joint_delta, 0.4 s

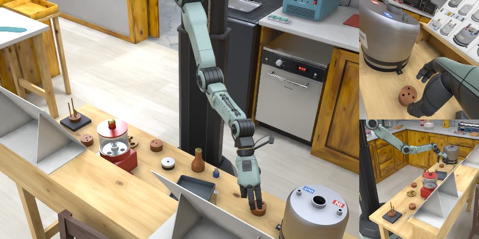R joints -41 41 53 -7 -56 31, 654 519 78, -6 19 -98, 96 29 -1, 72, tips 20 10 149, 31 102 150, 8 102 150, -13 48 79. Torso joints 666. Base. Camera 1813 731 1237, -75 -34 -58, -41 91 -1

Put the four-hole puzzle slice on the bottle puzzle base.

R498518451498537508501t500500500i500500500m500500500r500500501 B500500500
